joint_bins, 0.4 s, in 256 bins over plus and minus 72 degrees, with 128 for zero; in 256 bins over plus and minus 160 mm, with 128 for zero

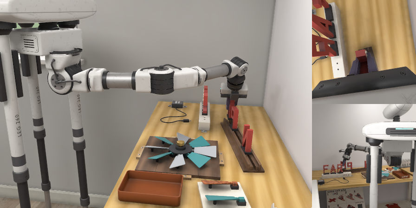R joints -15 91 -86 51 -73 77 -51, 721 523 98, -17 38 -91, 91 42 0, 18. Torso joints 595. Base. Camera 1094 -793 535, -48 82 -31, 86 51 1

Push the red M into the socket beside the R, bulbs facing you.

140 138 119 160 115 110 201 3 128 128 128 128
